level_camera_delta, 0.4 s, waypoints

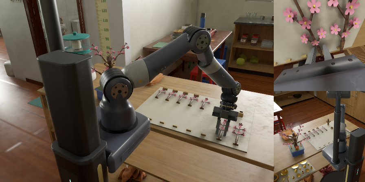R 391 662 852, -22 90 -37, 86 0 -50, 25. Base. Camera 1449, -1 44 90, 100 3 0

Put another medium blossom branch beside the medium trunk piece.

R501500500500500500475 B500500500
